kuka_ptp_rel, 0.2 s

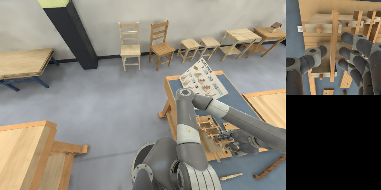R joints -36 98 -102 135 37 140 162, 394 -171 173, 7 7 -99, 68 72 10, 23, tips 0 -24 176, 30 22 178, 0 22 178, -30 22 178. Torso joints 871. Base. Camera -5 200 867, 42 33 -84, 62 -78 0

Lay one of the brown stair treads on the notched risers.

PTP_REL {A1 0.03, A2 -0.33, A3 -0.27, A4 -0.05, A5 -0.36, A6 -0.08, A7 0.01}
GRIP(22.7)
